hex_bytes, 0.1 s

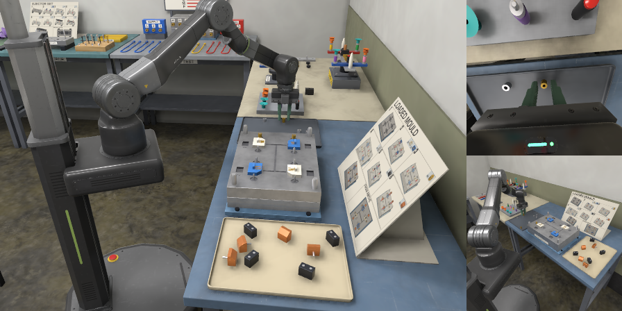R 202 661 1500, 0 100 0, 99 0 -13, 26. Base. Camera 687, -1 49 87, 100 2 0

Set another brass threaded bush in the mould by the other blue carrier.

8027FE80D800800800C3A800800800
